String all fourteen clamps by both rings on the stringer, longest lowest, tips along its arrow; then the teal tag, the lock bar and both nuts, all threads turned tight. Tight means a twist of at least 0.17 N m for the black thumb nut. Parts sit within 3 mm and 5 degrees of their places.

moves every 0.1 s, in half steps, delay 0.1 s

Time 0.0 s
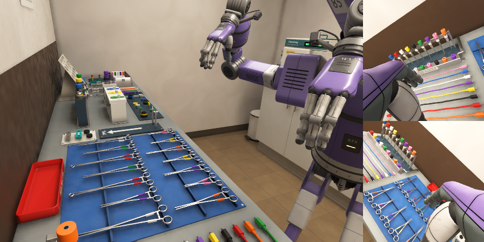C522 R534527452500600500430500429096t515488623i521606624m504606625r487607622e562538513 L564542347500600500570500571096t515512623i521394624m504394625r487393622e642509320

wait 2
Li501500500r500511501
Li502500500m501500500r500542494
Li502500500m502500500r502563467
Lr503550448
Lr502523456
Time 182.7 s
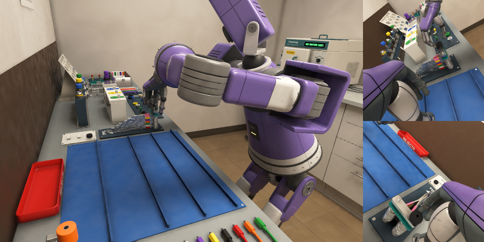C522 R465587526500600500426500432033t515524624i524573626m506569625r490540566e547569556 L479572457500600500561500421031t515476625i524430626m507430626r490459566e512524365

R484500469i500499500m501502500
R506500458
R525500454i500501500m501501500
R537500463
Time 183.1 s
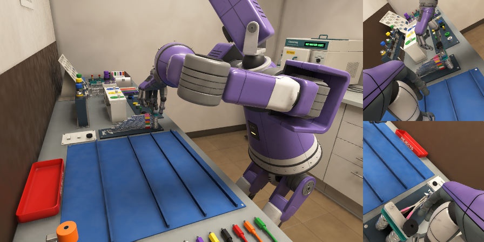C522 R462587520500600500426500432032t513523624i524569625m506570625r490540566e543568557 L479572457500600500561500421031t515476625i524430626m507430626r490459566e512524365

R538500473t507505500
R535500497t506508500
R531500519t502503500
R518500532t500501500
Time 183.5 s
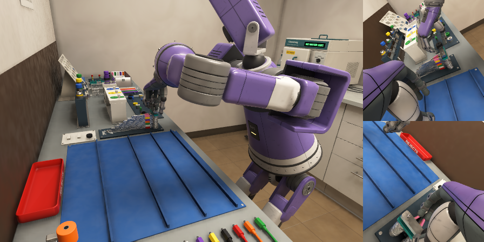C522 R469587516500600500426500432032t516523624i523570625m507570625r490540566e548571556 L479572457500600500561500421031t515476625i524430626m507430626r490459566e512524365

R500500534t499499500
R477500539
R459502544m498493499
R456504533m498490498
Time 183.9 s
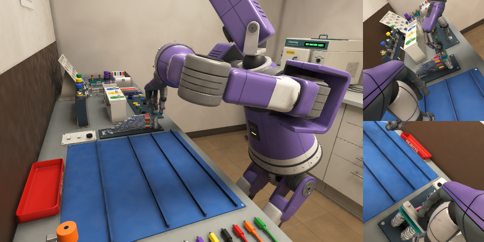C522 R470587522500600500427499432035t515524624i524570625m508578626r490540566e550571555 L479572457500600500561500421031t515476625i524430626m507430626r490459566e512524365

R461502510i499493499
R472500486m501500500e475480508
R482498470i500499500m500502500
R506500458
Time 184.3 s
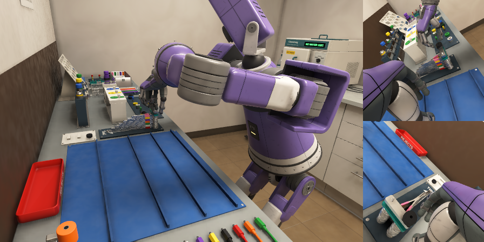C522 R462587525500600500426500432030t515524624i524569625m506568625r490540566e544568557 L479572458500600500561500421031t515476625i524430626m507430626r490459566e512524365

R527500454m500501500
R539500463
R540500473t510504500
R536500495t511508500
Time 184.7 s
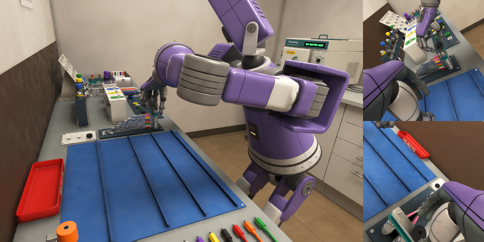C522 R466587517500600500426500432037t507517624i524570625m506570625r490540566e545568557 L479572458500600499561500421031t515476625i524430626m507430626r490459566e512524365

R531500519t503504500
R518502532t499500500
R500500534
R477500539
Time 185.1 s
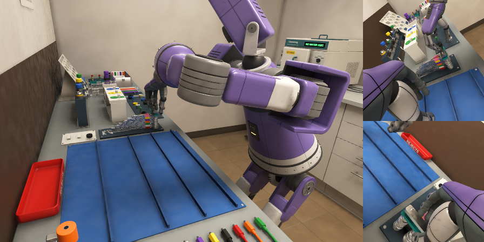C522 R472587519500600500426500432031t516525624i524570625m507572625r490540566e551571555 L479572457500600500561500421031t515476625i524430626m507430626r490459566e512524365

R458502545m498494499
R456502533m498490498
R460502513
R470500486i499495499m500499500
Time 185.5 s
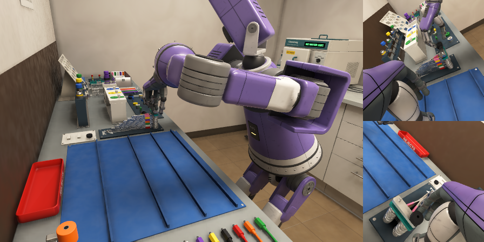C522 R465587525500600500427500432033t515524624i525574626m506570625r490540566e547570556 L479572457500600500561500421031t515476625i524430626m507430626r490459566e512524365

R482500470i500499500m500501501
R506498458
R528500456m500501500
R537500463
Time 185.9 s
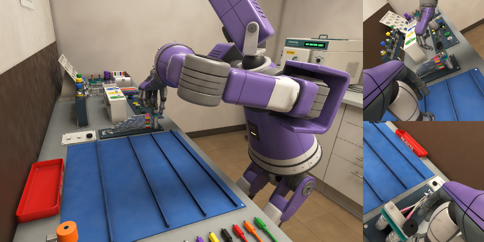C522 R462587520500600500426500432032t513523624i524570625m506569625r490540566e543568557 L479572457500600500561500421031t515476625i524430626m507430626r490459566e512524365

R534500475t508505500
R514500504t508508500e516500499
R494500535t503503500
R490500535t500501500
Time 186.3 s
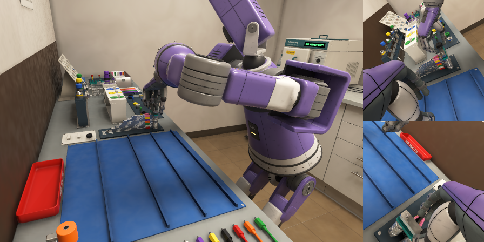C522 R468587516500600500426500432031t516524624i524570625m506570625r490540566e547570556 L479572457500600500561500421031t515476625i524430626m507430626r490459566e512524365

R495500516t498499500
hold
hold
R484484490500502500500t500499500i500501500m500501500
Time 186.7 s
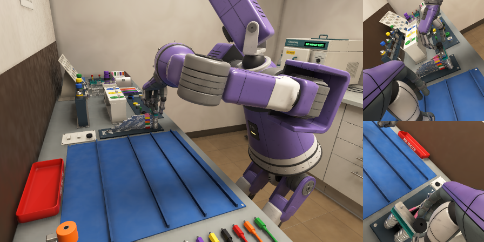C522 R467587521500600500426500432031t515524624i524570625m506570625r490540566e547569556 L479572457500600500561500421031t515476625i524430626m507430626r490459566e512524365

R464472478500506500500t500499500
R437488461500510500500
R416512447500514500500
R408526441500514500500
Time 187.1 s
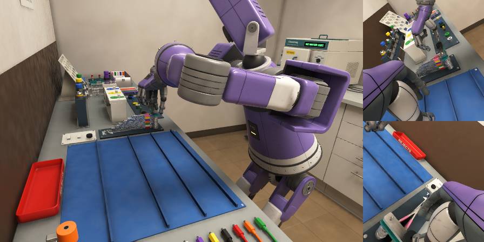C522 R460584516500600500424500435032t515523624i524571625m506571625r490540566e539565558 L479572457500600500561500421031t515476625i524430626m507430626r490459566e512524365

R408528441500514500500
R405528440501516502500
R406526442499516503500
R403526440499516503500
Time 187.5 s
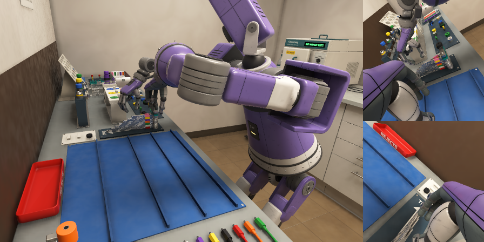C522 R440589504501600500417501444033t515523624i524571625m506571625r490540566e521552557 L479572457500600500561500421031t515476625i524430626m507430626r490459566e512524365

R406528442499514503500
R405528440501514502500e398418436
R405530440501516502500
R408534441499514503500
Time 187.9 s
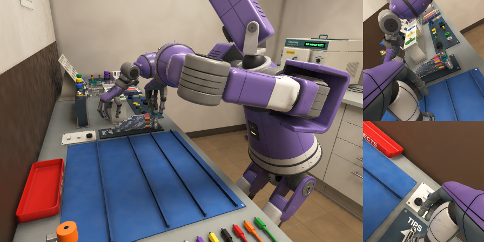C522 R420595492501600500412501453033t515523624i524571625m506571625r490540566e500533547 L479572457500600500561500421031t515476625i524430626m507430626r490459566e512524365

R414538446499514503500
R434544458
R456542472
R477528488499502503500
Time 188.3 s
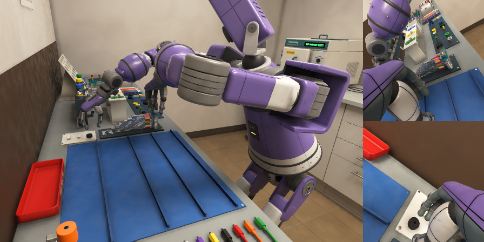C522 R403603481501600500408501461033t515523624i524571625m506571625r490540566e483527530 L479572457500600500561500421031t515476625i524430626m507430626r490459566e512524365

hold
hold
hold
R500512500
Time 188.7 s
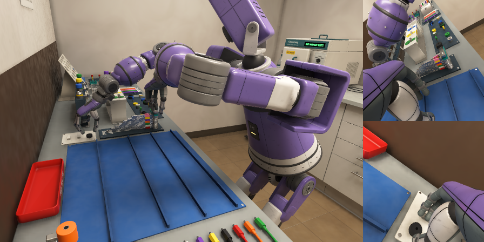C522 R401606479500600500408500462033t515523624i524571625m506571625r490540566e480528526 L479572457500600500561500421031t515476625i524430626m507430626r490459566e512524365

R500524500
R500528500
R500522500
R500512500
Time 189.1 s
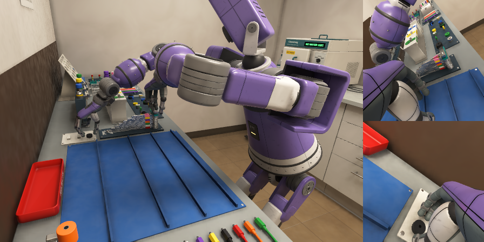C522 R401610479500600500408500462033t515523624i524571625m506571625r490540566e480530525 L479572457500600500561500421031t515476625i524430626m507430626r490459566e512524365

hold
hold
Rt500503500i500497500m500498500
Rt500505500i500495500m500495500
Rt500505500i500495500
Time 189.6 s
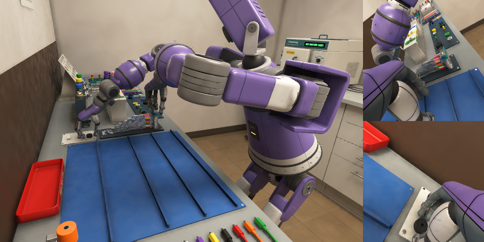C522 R401611479500600500408500462032t515523624i524570625m506570625r490540566e479530525 L479572457500600500561500421031t515476625i524430626m507430626r490459566e512524365

Rt500504500i500495500m500495500
Rt500504500i500495500m500495500
Rt500504500i500495500m500495500
Rt500501500i500499500m500499500
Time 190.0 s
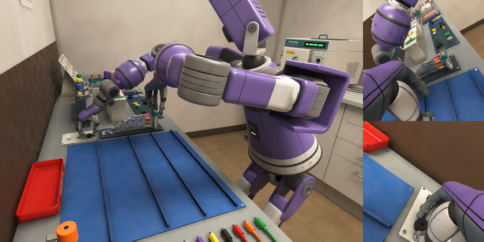C522 R401611479500600500408500462021t515528624i524564626m506564625r490540566e479530525 L479572457500600500561500421031t515476625i524430626m507430626r490459566e512524365

Rt500505498i499498499m500499499
R500502500t501510497i499496498m500497498r500500497
Rt501512497i499495498m500495498
Rr500500497
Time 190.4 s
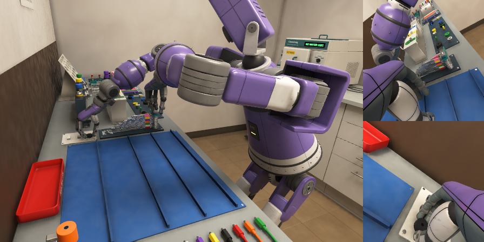C522 R401611479500600500408500462019t515529624i524563625m506564625r490540565e479530525 L479572457500600500561500421031t515476625i524430626m507430626r490459566e512524365

Ri499494498r500500497
Ri499494499
Rr500500497
Rt501509498i499495499r500501497
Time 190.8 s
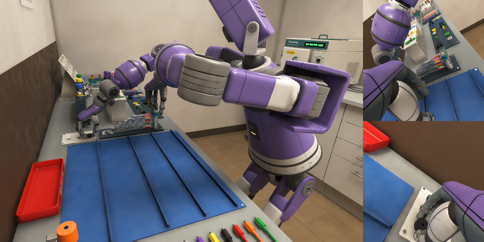C522 R401611479500600500408500462018t515530624i524563625m506563625r490540561e479530525 L479572457500600500561500421031t515476625i524430626m507430626r490459566e512524365

R503496501t501507498i499496499m500496499
R505472503502498499500r500501498
R513446507500494500500r500501498
R538436515500484500500
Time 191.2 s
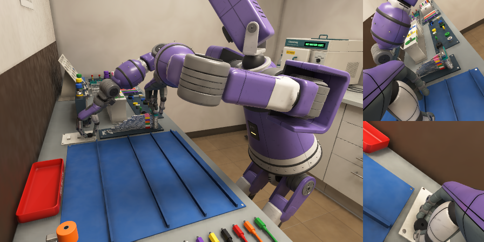C522 R401610480500600500408500461019t515529624i524563626m506563625r490541558e480529526 L479572457500600500561500421031t515476625i524430626m507430626r490459566e512524365

R568446529500472500500
R582454535499466498500t500509498r500501499
R587460537499462498500t501510497i499495498m500496498
R592462538499460498500t501511497m500495498
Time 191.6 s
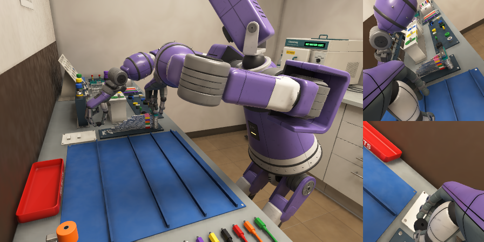C522 R413598484499600500416500446019t515529624i524563626m506563625r490542556e491529539 L479572457500600500561500421031t515476625i524430626m507430626r490459566e512524365

R592464538499462498500
R592462538499462498500
R592462538499460498500
R590462539499462498500e566556529
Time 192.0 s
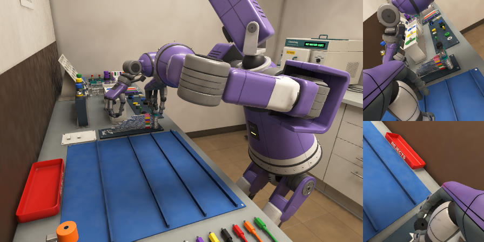C522 R432590492500600500433499425018t515530624i524563625m507563625r490543556e508539553 L479572457500600500561500421031t515476625i524430626m507430626r490459566e512524365

R592464538501462497500e561554521
R594470539501466497500e561558514
R597476541499472498500e564560509
R600488544499482498500e573560506
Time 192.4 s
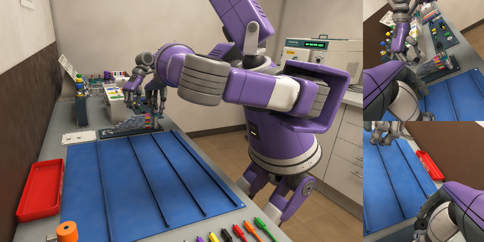C522 R451582500499600500455499411018t515530624i524563625m507563625r490543556e522552557 L479572457500600500561500421031t515476625i524430626m507430626r490459566e512524365

R595500541501490497500
R570516530
R541526518
R518520509
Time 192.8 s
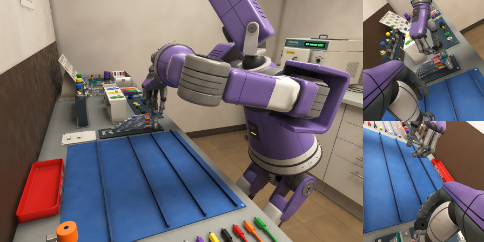C522 R469582508499600499464499407018t515530624i524563625m507563625r490543556e537564558 L479572457500600500561500421031t515476625i524430626m507430626r490459566e512524365

hold
R500502500
hold
hold
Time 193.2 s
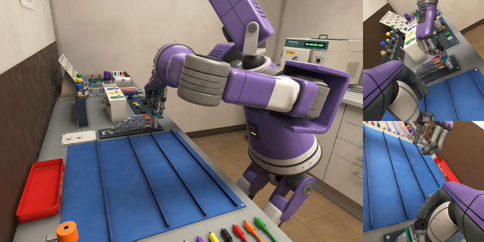C522 R472585509500600500463500407018t515530624i524563625m507563625r490543556e539566557 L479572457500600500561500421031t515476625i524430626m507430626r490459566e512524365

R500506500
R500510500
R500512500
R500512500500506500500
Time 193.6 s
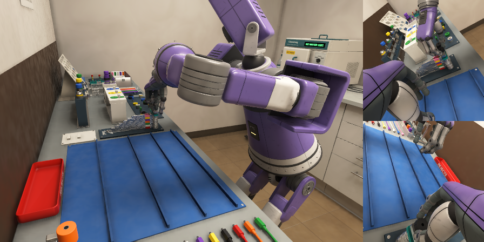C522 R472586509500600500463500407018t515530624i524563625m507563625r490543556e540566557 L479572457500600500561500421031t515476625i524430626m507430626r490459566e512524365

R500510500500540500500
R500504500500574500500
R500502500500594500500
R500502500500592500500
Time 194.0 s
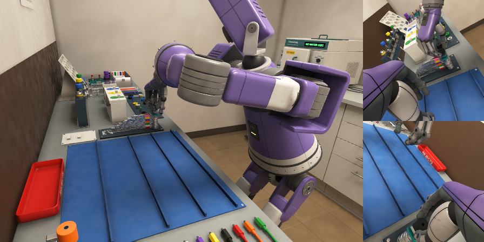C522 R472587509500600500434500425018t514530624i524562625m507563625r490543556e545569557 L479572457500600500561500421031t515476625i524430626m507430626r490459566e512524365

R500500500501558502500
R500500500501524502500
hold
hold
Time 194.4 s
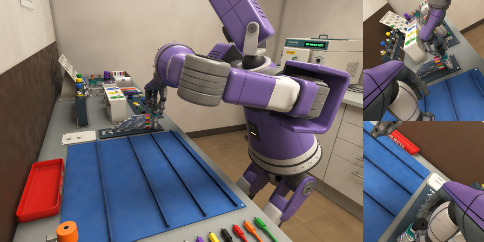C522 R472587509499600500412500452018t514530624i524562625m507563625r490543556e550571556 L479572457500600500561500421031t515476625i524430626m507430626r490459566e512524365

R498502501500492500500t502508498i500497499m499496498
R499502503500482500500t501503500i500499500m500498500
R499500503499476498500t500499500i500501500m500501500
R498500501499474498500t499499500i500501500m501502500
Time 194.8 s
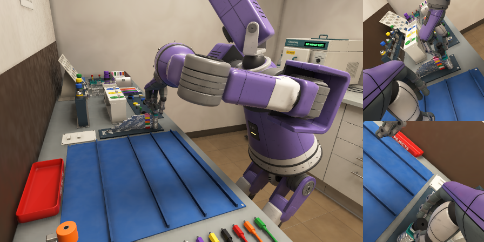C522 R472587509500600500416499445019t515529624i524563625m506564625r490543556e550571556 L479572457500600500561500421031t515476625i524430626m507430626r490459566e512524365

R498500501500476500500t499498500i500502500m500502500
R504500499500482500500t499498500i500502500m500503500
R522500491500490500500t500496500i500504500m500504500
R537500484t500497500m500504500r500499503e526502496
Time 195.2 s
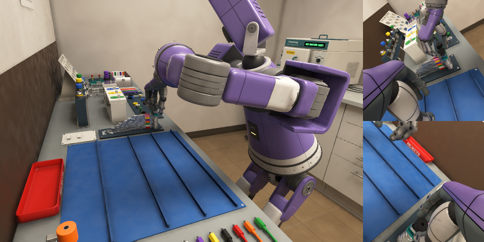C522 R472587509500600500426500433024t514527624i524566625m507567625r490543556e548570556 L479572457500600500561500421031t515476625i524430626m507430626r490459566e512524365

R527500498r500498504e526504496
R505500522500500500500r500499504e514502498
R477502539
R459502544m499493498
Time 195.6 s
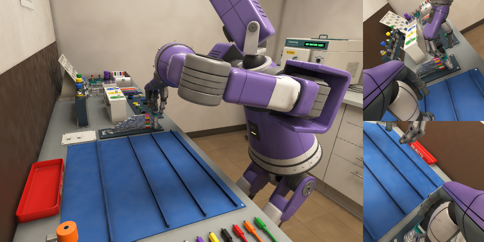C522 R476587509500600500427499432034t514524624i524568625m508577627r490541560e552571555 L479572457500600500561500421031t515476625i524430626m507430626r490459566e512524365

R455502529m498490498
R463502508i497493499m499496499
R472500486i498494499m500500501
R484498469t501500500i499499500r500499502
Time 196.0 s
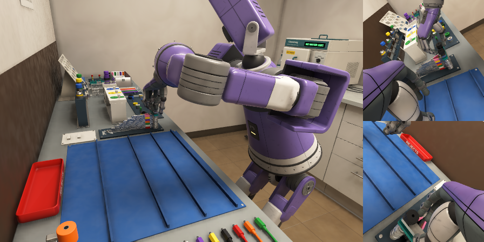C522 R468587513500600500426500432030t514524624i524569625m506568625r490541560e547569557 L479572458500600500561500421031t515476625i524430626m507430626r490459566e512524365

R508498458i500501500m500501500r500499504
R530500455r500499504
R539500463r500500503
R536500476t509506500
